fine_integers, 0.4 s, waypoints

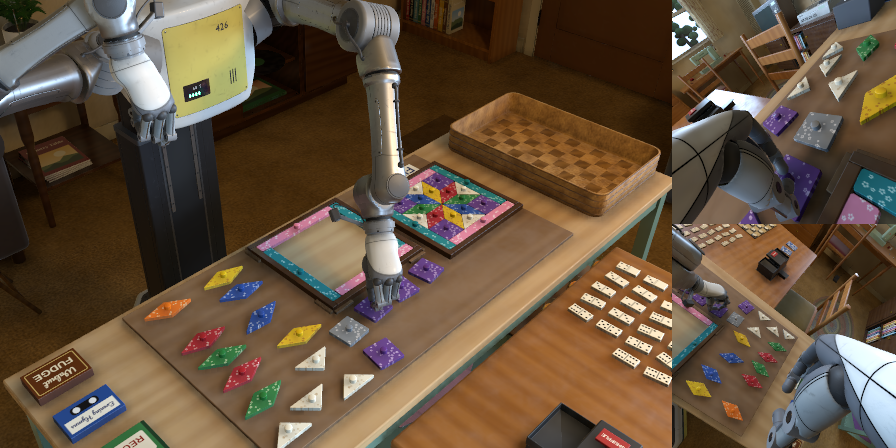R 445 -352 452, -37 0 -93, 93 0 -37, 11, tips 17 31 122, 18 70 123, 7 47 80, -10 44 71. L 697 -47 26, -1 -9 -100, -87 49 -4, 0, tips 18 -39 122, 19 -61 123, 7 -47 77, -11 -44 69. Base. Camera 1460 -905 1092, -57 56 -60, 70 71 0
44467,-35173,45220,-20148,-20113,3959,1074,1655,3150,12205,1785,7008,12346,663,4680,8035,-1028,4382,7131,69744,-4745,2628,15520,-26708,1180,0,1768,-3861,12238,1895,-6146,12324,732,-4674,7699,-1108,-4358,6851,0,0,0

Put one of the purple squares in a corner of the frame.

44470,-35212,45217,-20157,-20116,3970,1083,1631,3107,12177,1732,7040,12349,640,4678,8079,-1026,4383,7122,69783,-4781,3516,15519,-26707,1169,27,1763,-4153,12173,1877,-5954,12242,728,-4672,7518,-1109,-4409,6646,2,-7,-4
